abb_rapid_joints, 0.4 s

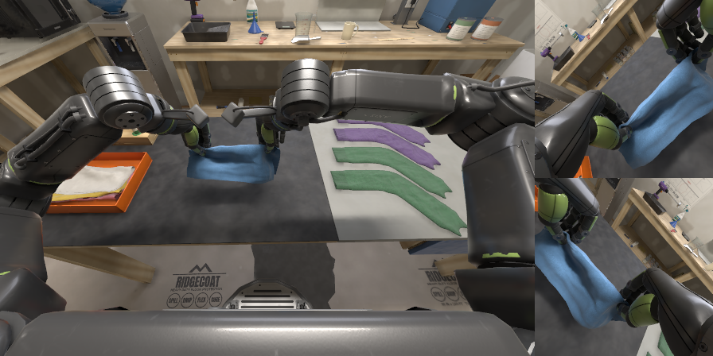R joints 99 27 -84 117 -114 83 -108, 439 2 178, 1 1 -100, 94 34 1, 0, tips 16 44 122, 22 55 125, 4 54 124, -13 50 122, -27 52 110. L joints 70 50 -49 127 62 -96 52, 441 170 170, 1 -1 -100, -98 21 -1, 0, tips 16 -41 123, 22 -55 126, 4 -52 125, -13 -47 122, -28 -50 109. Torso joints 354. Base. Head 0 52. Camera 97 2 495, 61 0 -79, 0 -100 0
T_ROB_R: MoveAbsJ [99.3,26.5,-83.9,116.6,-113.7,82.7,-107.6], vmax, fine, tool0;
T_ROB_R: g_MoveTo 0.0;
T_ROB_R: Set_thumb [15.5,44.0,121.9];
T_ROB_R: Set_index [21.9,55.2,125.5];
T_ROB_R: Set_middle [3.6,54.2,123.7];
T_ROB_R: Set_ring [-12.6,50.2,121.8];
T_ROB_R: Set_little [-27.4,52.5,109.5];
T_ROB_L: MoveAbsJ [69.5,49.6,-49.3,127.4,61.5,-96.1,52.0], vmax, fine, tool0;
T_ROB_L: g_MoveTo 0.0;
T_ROB_L: Set_thumb [16.3,-41.5,122.9];
T_ROB_L: Set_index [21.5,-55.3,125.7];
T_ROB_L: Set_middle [3.8,-51.9,125.0];
T_ROB_L: Set_ring [-12.5,-47.4,121.9];
T_ROB_L: Set_little [-27.5,-50.2,109.1];
Set_torso [353.6];
Set_base [0.0,0.0,0.0];
Set_head [0.0,52.1];

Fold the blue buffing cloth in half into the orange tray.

T_ROB_R: MoveAbsJ [99.3,26.3,-83.8,116.8,-113.5,82.9,-107.4], vmax, fine, tool0;
T_ROB_R: g_MoveTo 0.4;
T_ROB_R: Set_thumb [17.2,53.9,117.9];
T_ROB_R: Set_index [20.6,45.9,122.1];
T_ROB_R: Set_middle [3.8,52.7,123.0];
T_ROB_R: Set_ring [-12.6,50.8,121.7];
T_ROB_R: Set_little [-27.3,52.5,109.6];
T_ROB_L: MoveAbsJ [69.6,49.7,-49.2,127.4,61.8,-96.3,51.9], vmax, fine, tool0;
T_ROB_L: Set_thumb [16.9,-54.1,117.9];
T_ROB_L: Set_index [20.4,-44.4,121.6];
T_ROB_L: Set_middle [4.4,-48.5,123.1];
T_ROB_L: Set_ring [-12.5,-47.4,122.0];
T_ROB_L: Set_little [-27.9,-50.7,109.1];
Set_head [0.1,52.1];
